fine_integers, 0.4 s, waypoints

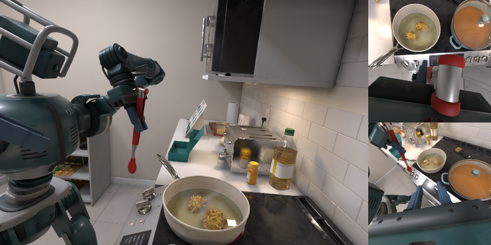R 401 -213 369, 30 73 -61, 93 -37 1, 36. L 392 71 318, 43 1 -90, 4 -100 1, 13. Base. Camera 691 -378 470, -34 91 -24, 93 36 6
40148,-21340,36907,-20299,-13802,-10023,3562,39230,7145,31803,-30623,-573,-6901,1323,0,0,0

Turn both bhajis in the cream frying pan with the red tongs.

40137,-21342,36911,-20297,-13800,-10027,3562,39241,7168,31856,-30624,-573,-6899,844,-1,10,0
